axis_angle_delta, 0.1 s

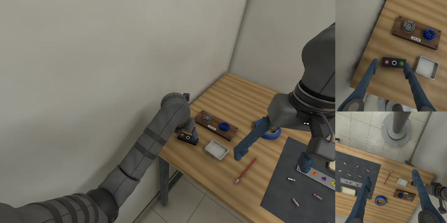R 399 -115 295, 0 0 -100, -12 99 0, 124. L 606 119 59, 43 -8 -90, -17 -98 0, 80. Camera 119 35 639, 69 23 -68, 33 -94 1

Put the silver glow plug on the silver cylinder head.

right position: 0.0 0.0 0.0
left position: 1.6 1.0 -1.0; rotation: 0.73 0.65 -0.19 0.1; gripper: 4.0
